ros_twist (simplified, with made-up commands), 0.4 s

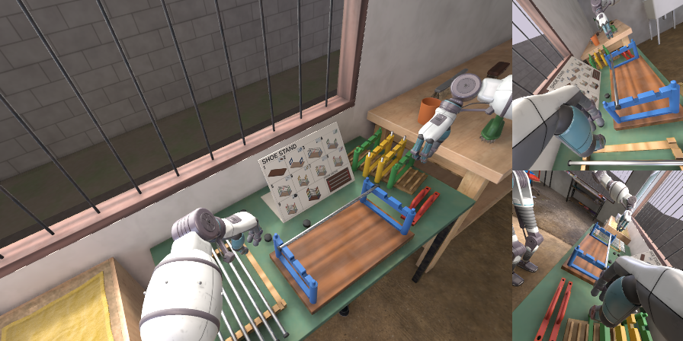R 590 -418 213, 1 0 -100, 8 100 0, 19, tips 21 38 153, 34 77 155, 9 78 155. L 662 313 195, 1 -4 -100, -36 93 -4, 17, tips 21 -39 153, 33 -77 155, 9 -77 155. Base. Camera 211 444 918, 68 -30 -67, -51 -85 -13

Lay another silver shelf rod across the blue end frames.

right_twist: {linear: {x: 0.000, y: 0.000, z: 0.000}, angular: {x: 0.00, y: 0.00, z: 0.00}}
right_gripper: {position: 0.019}
right_thumb: {thumb_x: 0.000, thumb_y: 0.000, thumb_z: 0.000}
right_index: {index_x: 0.000, index_y: 0.000, index_z: 0.000}
right_middle: {middle_x: 0.000, middle_y: 0.000, middle_z: 0.000}
left_twist: {linear: {x: 0.007, y: 0.053, z: -0.190}, angular: {x: 0.00, y: -0.01, z: -0.66}}
left_gripper: {position: 0.017}
left_thumb: {thumb_x: 0.000, thumb_y: 0.000, thumb_z: 0.000}
left_index: {index_x: 0.000, index_y: 0.000, index_z: 0.000}
left_middle: {middle_x: 0.000, middle_y: 0.000, middle_z: 0.000}
cmd_vel: {linear: {x: 0.000, y: 0.000}, angular: {z: 0.000}}
